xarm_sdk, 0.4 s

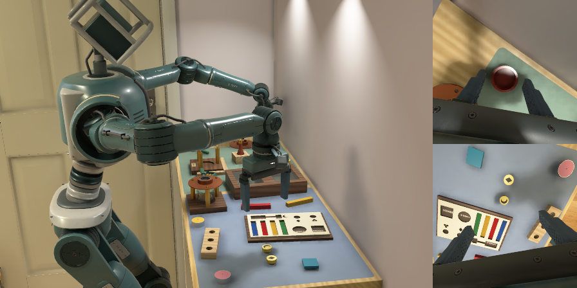R 437 -359 1006, -1 1 -100, -90 -44 0, 110. L 623 419 887, 21 9 -97, 36 -93 0, 62. Base. Camera 182 -1576 1594, 10 94 -33, 99 -12 -3
right.set_servo_cartesian([437.3, -358.7, 1006.2, 179.9, 0.5, -64.2])
right.set_gripper_position(850)
left.set_servo_cartesian([622.8, 418.8, 886.5, -179.8, -13.3, 21.2])
left.set_gripper_position(482)
base.move(0.0, 0.0, 0.0)

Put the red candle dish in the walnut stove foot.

right.set_servo_cartesian([437.1, -358.6, 1006.3, 179.9, 0.4, -64.2])
left.set_servo_cartesian([622.8, 418.8, 879.5, -179.7, -13.6, 21.1])
base.move(-0.1, 0.2, 0.0)
